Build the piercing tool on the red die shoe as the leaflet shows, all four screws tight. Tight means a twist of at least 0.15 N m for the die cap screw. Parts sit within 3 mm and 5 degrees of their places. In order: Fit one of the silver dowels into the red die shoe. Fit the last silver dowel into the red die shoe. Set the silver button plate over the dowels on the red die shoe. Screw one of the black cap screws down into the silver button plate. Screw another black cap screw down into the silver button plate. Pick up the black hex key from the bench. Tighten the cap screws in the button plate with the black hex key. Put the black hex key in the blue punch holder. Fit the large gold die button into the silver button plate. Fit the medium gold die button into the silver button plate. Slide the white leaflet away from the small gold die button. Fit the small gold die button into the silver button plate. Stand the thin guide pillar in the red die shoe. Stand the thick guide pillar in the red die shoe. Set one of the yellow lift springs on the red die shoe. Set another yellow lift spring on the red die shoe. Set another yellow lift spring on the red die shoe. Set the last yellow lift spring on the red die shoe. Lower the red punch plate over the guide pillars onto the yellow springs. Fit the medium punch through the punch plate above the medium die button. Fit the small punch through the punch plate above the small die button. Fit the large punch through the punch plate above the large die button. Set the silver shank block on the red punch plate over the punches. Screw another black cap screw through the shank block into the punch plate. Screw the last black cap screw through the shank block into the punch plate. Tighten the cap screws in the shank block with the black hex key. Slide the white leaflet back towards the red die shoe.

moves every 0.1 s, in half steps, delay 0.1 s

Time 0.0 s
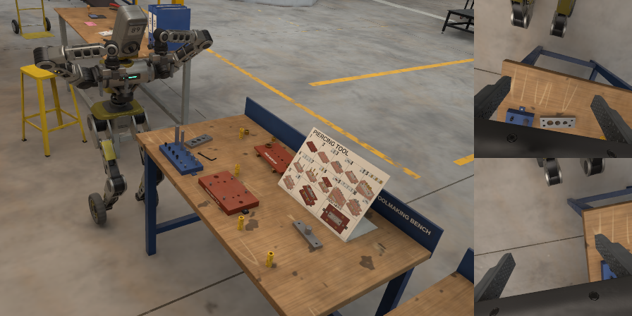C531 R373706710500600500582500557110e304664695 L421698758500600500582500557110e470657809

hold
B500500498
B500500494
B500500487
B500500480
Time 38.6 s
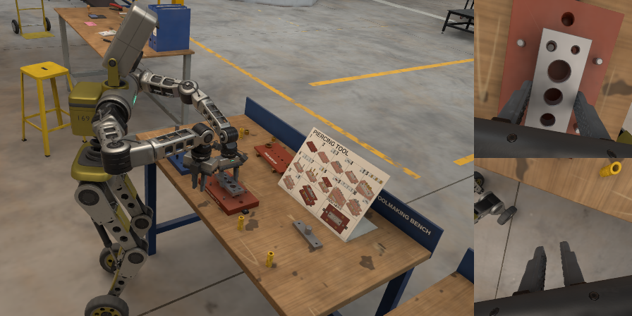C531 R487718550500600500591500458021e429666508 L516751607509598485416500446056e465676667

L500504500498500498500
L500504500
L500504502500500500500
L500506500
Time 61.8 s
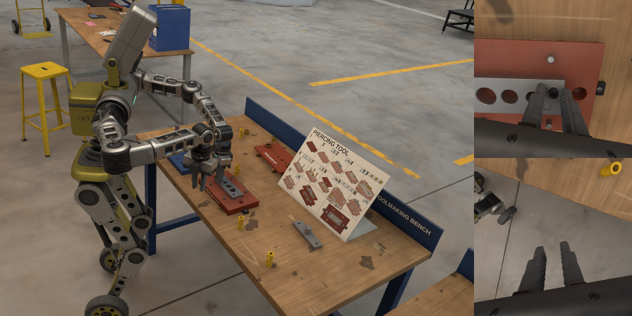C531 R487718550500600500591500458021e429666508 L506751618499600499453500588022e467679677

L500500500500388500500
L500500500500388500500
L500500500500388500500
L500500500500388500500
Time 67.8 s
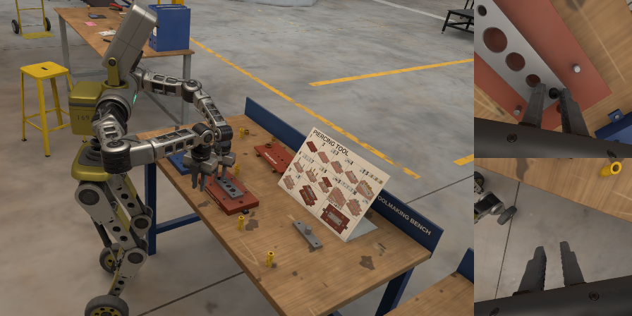C531 R487718550500600500591500458021e429666508 L506752618499600499402499522022e468678677

L500500500500388500500
L500500500500388500500
L500500500500388500500
L500500500500388500500
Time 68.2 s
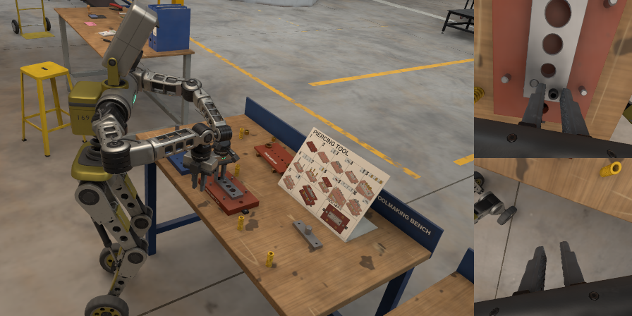C531 R487718550500600500591500458021e429666508 L506752618500600499419499441022e468677677

L500500500500388500500
L500500500500388500500e501486496
L500500500500388500500
L500498500500388500500
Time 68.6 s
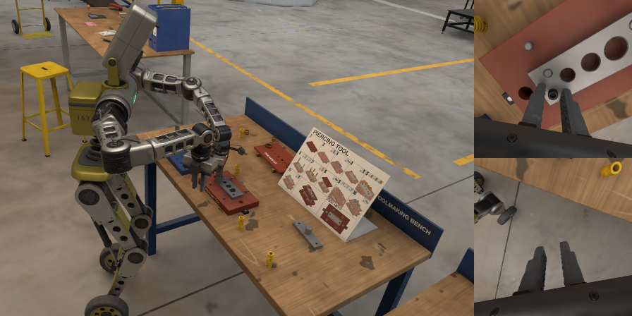C531 R487718550500600500591500458021e429666508 L506752618501600499492500400022e468675676

L500498500500388500500
L500500500500390500500
L500502500500388500500
L500500502500392500500
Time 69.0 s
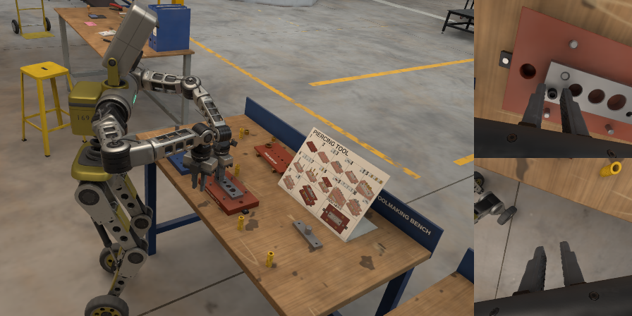C531 R487718550500600500591500458021e429666508 L506752618501600501570499428022e467674675

L500500502500410500500
L500500500500438500479
L500500500500490500500
L502500498500540500500
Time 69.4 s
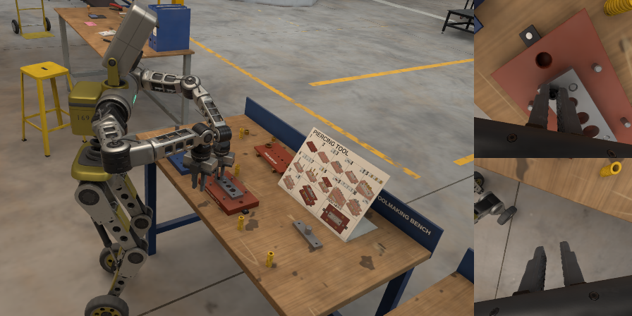C531 R487718550500600500591500458021e429666508 L505752618501600502597500477012e467673674

L502500498500578500500
L502500498500602500500
L502500498500612500500
L500500500498614500500
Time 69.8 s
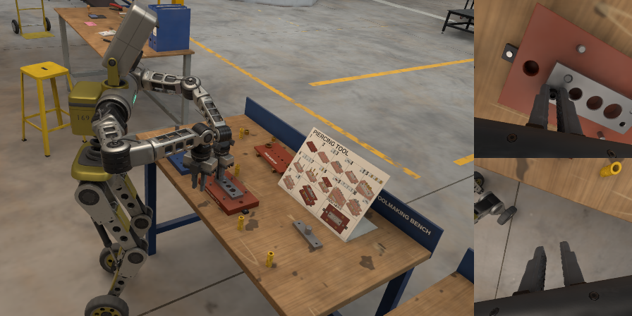C531 R487718550500600500591500458021e429666508 L506752618501600501566500425012e467674675

L500500500498612500500
L500500500500612500500
L500500500500612500500
L500500500500612498500
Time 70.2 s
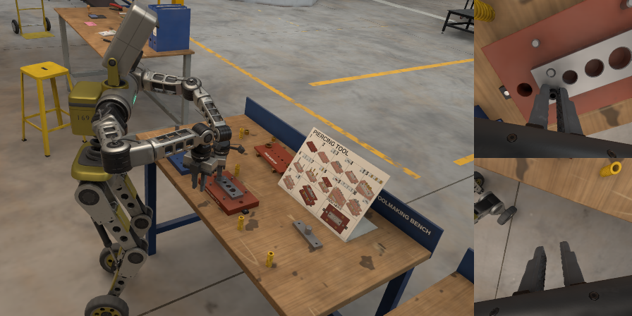C531 R487718550500600500591500458021e429666508 L506752618501600499485499401012e468676676

L500500500500612498500
L500500500500612500500
L500500500500612500500
L500500500500610500500
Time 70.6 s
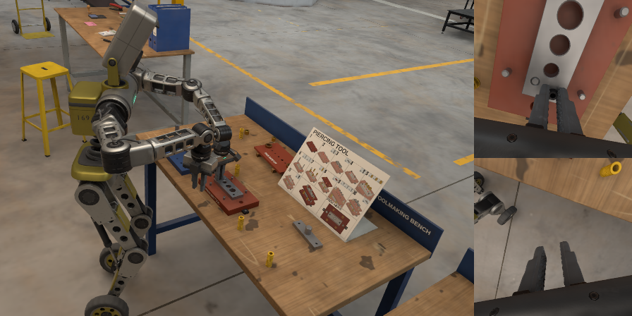C531 R487718550500600500591500458021e429666508 L505752618500600498416499446012e468677677

L500500502500610500500
L500500502500612498500
L502500502500612498500
L502500502500612500500
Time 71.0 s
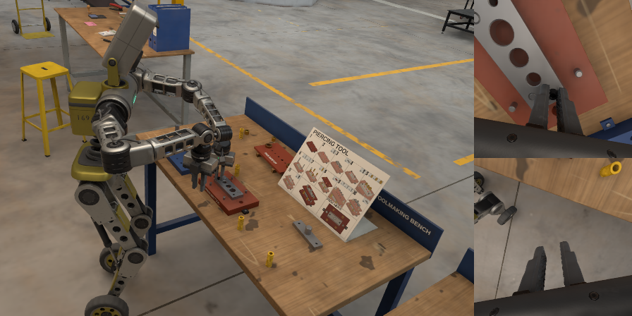C531 R487718550500600500591500458021e429666508 L505752618499600498404500528012e468679678

L502500502502612500500
L502500502500612498500
L502500502500612498500
L502500502500612498500
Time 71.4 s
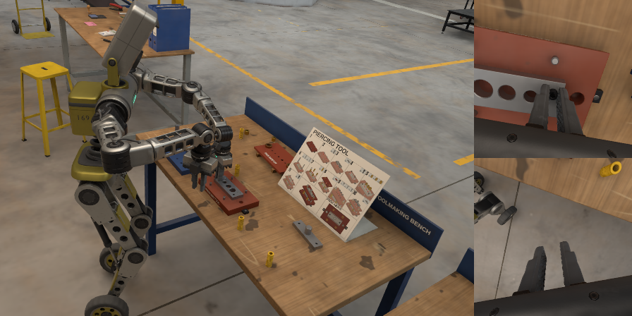C531 R487718550500600500591500458021e429666508 L505752618498600499459500591012e467680677

L502500500500610498500
L504500501500608498500
L504500501500590500500
L504500501500568498510
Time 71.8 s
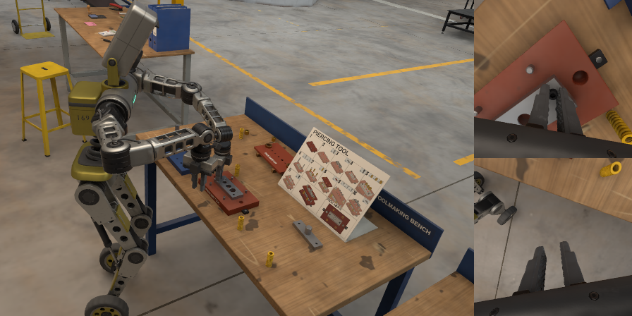C531 R487718550500600500591500458021e429666508 L505752618498600500538500592012e467681677

L502500500500538498500
hold
L498500500500502500500
hold
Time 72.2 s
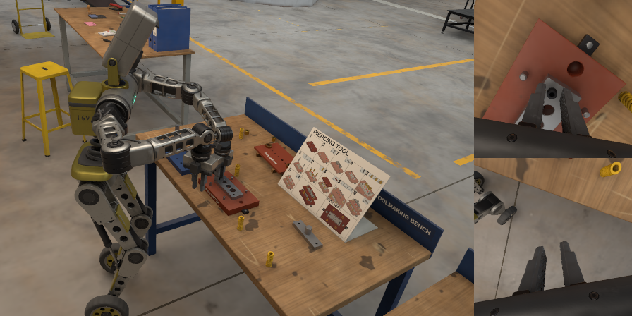C531 R487718550500600500591500458021e429666508 L506752618499600501559500581022e467681677

hold
R492506523500498500510 L500478500500494500500
R484512548500494500500 L499456506500484500500
R475518579500490500500 L491442531500460500500
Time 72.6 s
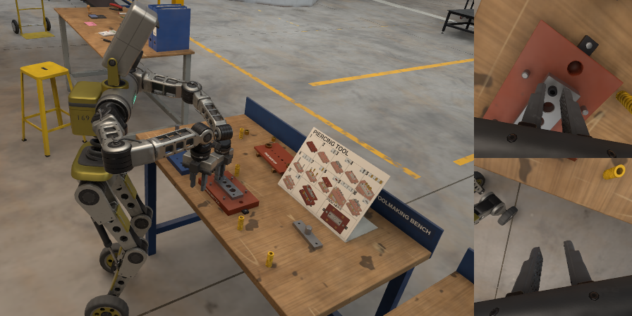C531 R486719553500600500591500459031e429665508 L505749618499600501556500583022e467680677

R467526606500488500500 L482438560500438500500e504446576
R461530619500486500500 L474446587500426500500e496444603
R461528621500486500500e577472553 L465456608500422502500e485454619
R460528623502486500500e584470568 L463462618500422502500
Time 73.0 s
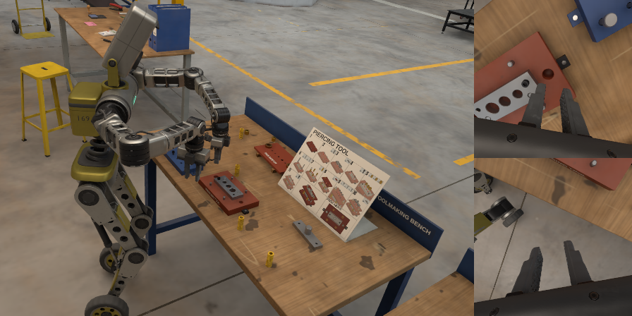C531 R479725577500600499595500468031e440662514 L501736633500600500512500599022e468670692

R460530623502486500500e588476583 L463466622500424502500
R462532624502486500500e589486601 L463468622500424502500
R462530624500486500500e585492615 L463468620500422500500
R460530623500484500500e576502623 L463468622502422500500
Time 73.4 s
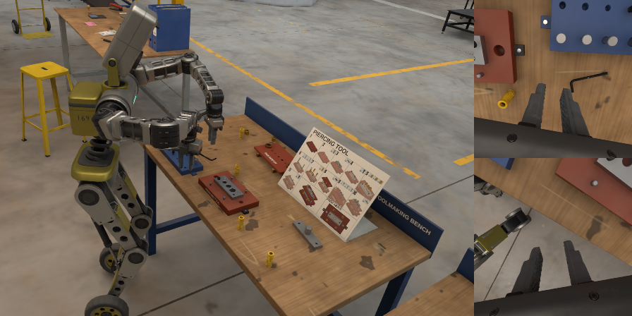C531 R470732604500600499598500479031e460657532 L493728660500600499454501589022e460662719

R462530624502484500500e561506627 L463468622502424502500
R462530624502486500500 L463468622500424502500
R462530624502486500500 L463468622500424502500
R462530624502486500500 L463468620502424500500
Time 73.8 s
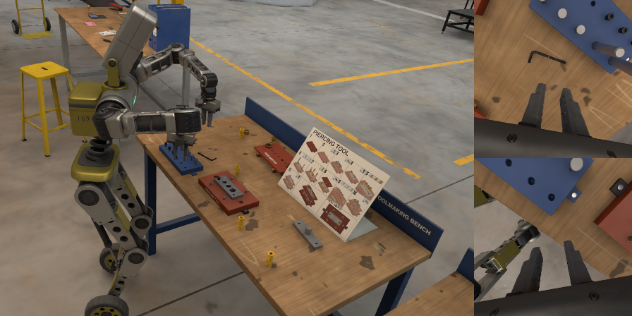C531 R461738631499600499600501490031e474658561 L485721687500600499413501548022e443658741

R463530622502486498500 L463468620502422500500e404506560
R463528620500486498500 L463470622500422502500e403514551
R466526612500486500500 L463474620500422502500e406522542
R476520587502490500500 L469490605502422500500
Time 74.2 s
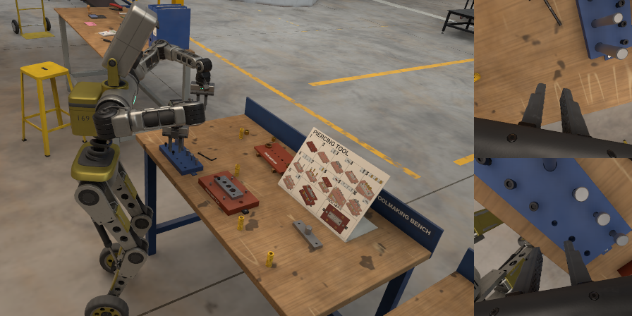C531 R452745658500600499600500501031e476665591 L476714713500600499400500491022e421661756

R485514558502494498500 L477510583502428500500
R496506528502496498500 L486524550502446502500
R501502508 L494528523502466502500
L499518506502484500500
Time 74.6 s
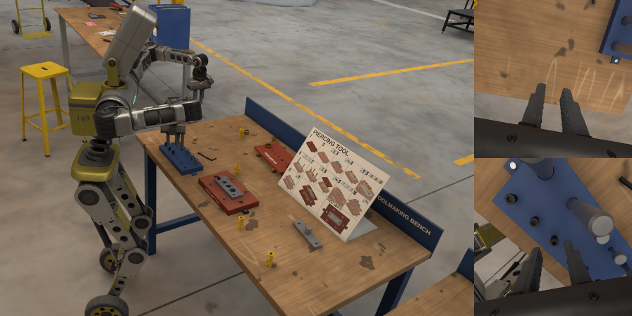C531 R449747669500600499600500506031e472669605 L472717729500600499416500446022e408666761

hold
hold
hold
R502514500
R502526500
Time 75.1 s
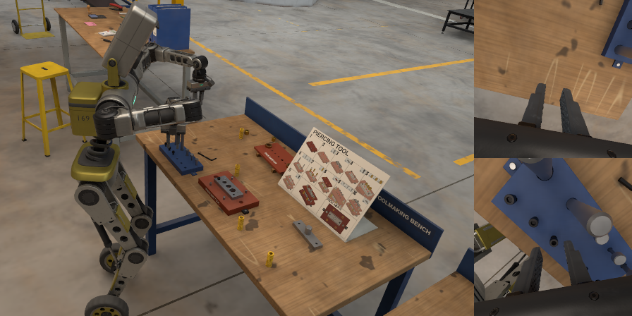C531 R449747669500600500600500506031e472669604 L472718729500600500418500443022e407667761

R502530500
R502526500
R502516502
R500506500
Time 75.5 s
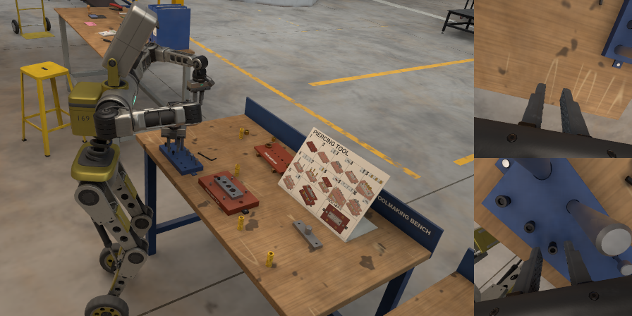C531 R450753669500600500600500506031e472672605 L472718729500600500418500443022e407667761

hold
R500500500500500500469
hold
hold
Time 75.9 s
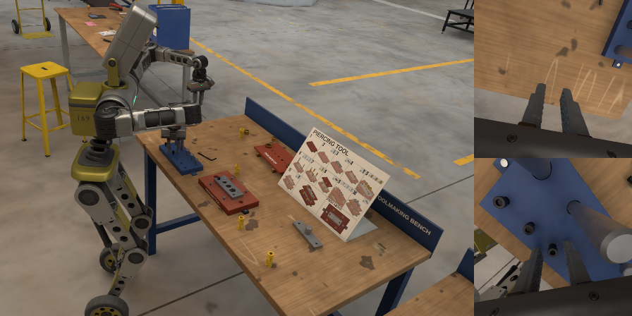C531 R450754669500600500600500506016e472673606 L472718729500600500418500443022e407667761

hold
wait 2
R500476500
R503452494500494500500
R524440475500474500500
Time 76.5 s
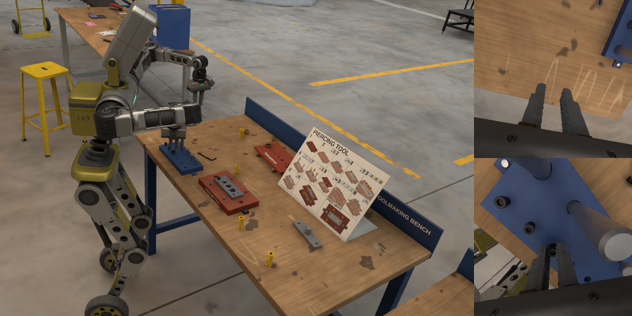C531 R450752669500600500600500506012e472672605 L472718729500600500418500443022e407667761

R548440451500456500500
R568456428500450502500
R580478413498452502500
R587490408498452500500
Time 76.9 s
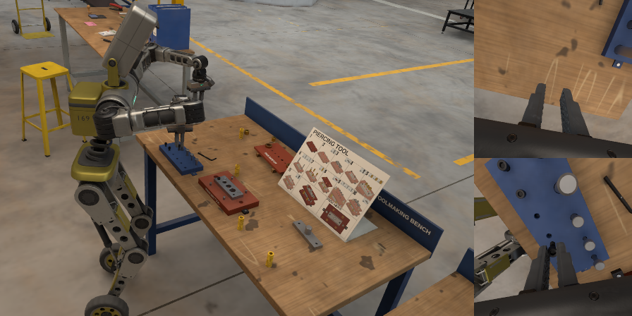C531 R459740659500600500594500533012e476665591 L472718729500600500418500443022e407667761

R587492408500452500500
R587492408500452500500
R588494406500452500500e489498413
R588494406498452500500
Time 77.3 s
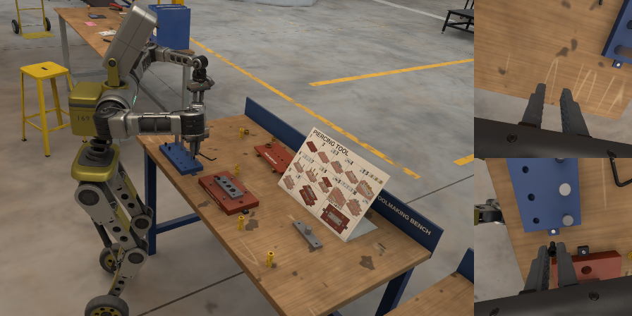C531 R479738638500600500576500565012e477665568 L472718729500600500418500443022e407667761

R587492408498452500500
R587494408500450500500
R589494409500450500500
R587494408500452498500
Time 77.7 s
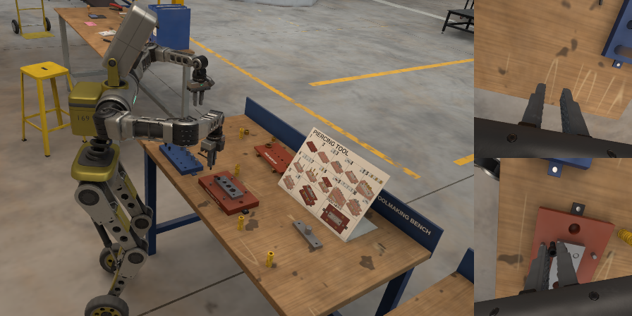C531 R498737617499600500548500588012e473666552 L472718729500600500418500443022e407667761

R585498410500450498500
R575514421498450500500
R560530439498454500500
R534538465498466498500
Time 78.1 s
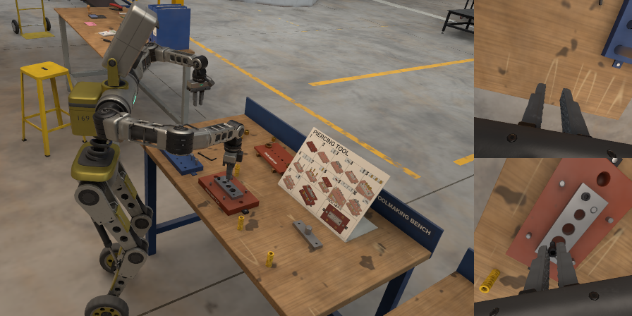C531 R517737598499600500513500599012e470669544 L472718729500600500418500443022e407667761

R514538486500478498500
R505524497
hold
hold
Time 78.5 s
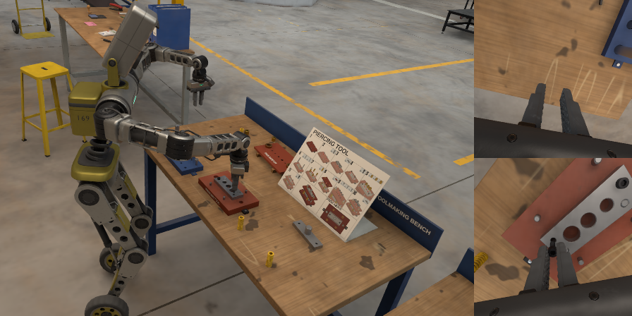C531 R522744593500600500495500600012e470673544 L472718729500600500418500443022e407667761

hold
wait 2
R500502502
R500506502500500502500
R500510500
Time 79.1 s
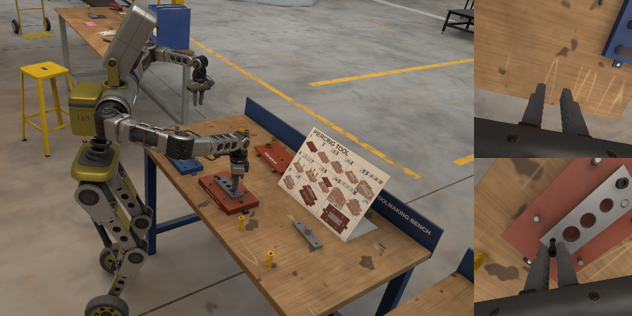C531 R522745593500600500495500600012e470673544 L472718729500600500418500443022e407667761

R500510500502500502500
R500510502
R500510502e503496507
R500512500e503500505
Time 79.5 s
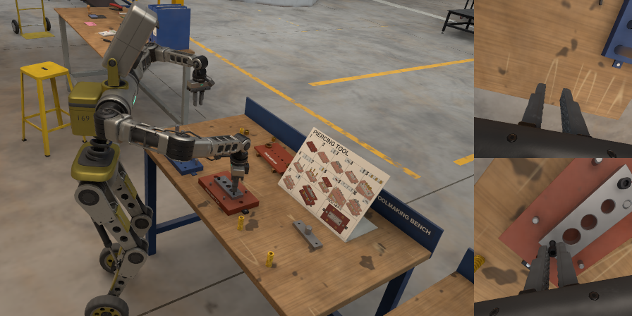C531 R522747593498600501495499600012e471674545 L472718729500600500418500443022e407667761

R500510500e503504505
R500510500
R500510500 L500502500
R500510500
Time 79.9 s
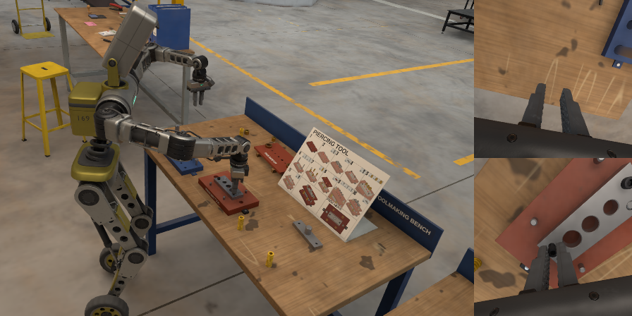C531 R522749593498600501495499600012e471674546 L472718729500600500418500443022e407667761

R500510500
R500508500
hold
hold
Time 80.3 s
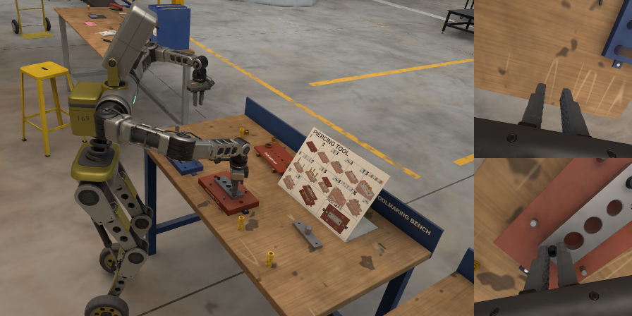C531 R522751593499600501495499600012e471675546 L472718729500600500418500443022e407667761

hold
R500504502500524500500
R500502502500554500500
R500502502500582500500
R500502502500602500500
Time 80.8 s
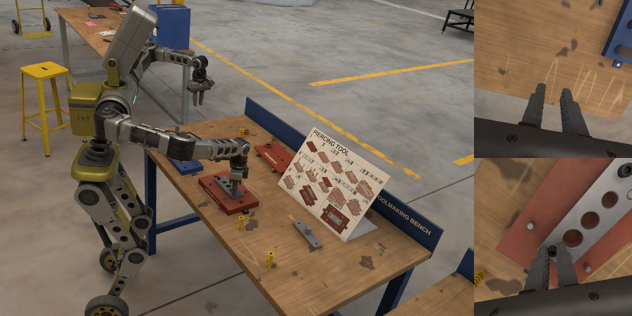C531 R522751593499600501515499599012e471675546 L472718729500600500418500443022e407667761

R500502502500610500500
R500502502500610500500
R500502502500610500500e500490502
R500502502500612500500
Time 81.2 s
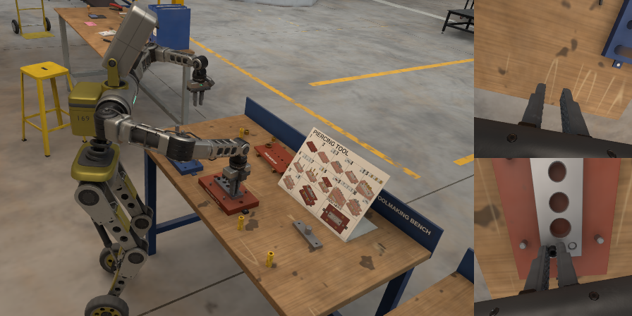C531 R522751593500600501581500559012e471675545 L472718729500600500418500443022e407667761

R500502502500612500500
R500502502500610498500
R500502502500610498500
R500502502500610500500
